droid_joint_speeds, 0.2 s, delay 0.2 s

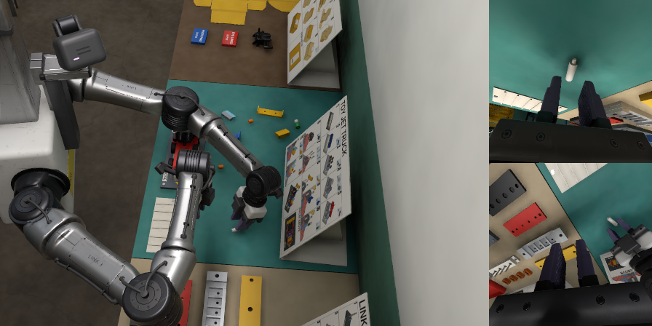R joints 101 53 -86 127 103 -96 -73, 400 -210 1028, 0 0 -100, 53 85 0, 18. L joints 81 -13 -92 45 103 -91 -111, 534 -146 847, -34 -7 -94, 22 -98 0, 27. Torso joints 252. Base. Camera 334 -1005 2194, 14 62 -78, 99 -16 5

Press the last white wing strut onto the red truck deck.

[0.01, -0.01, 0.00, -0.01, 0.01, 0.00, 0.00, 0.81, 0.00, -0.02, -0.24, -0.08, 0.17, 0.14, -0.09, 0.72, -0.004, 0.000, 0.000, 0.00]
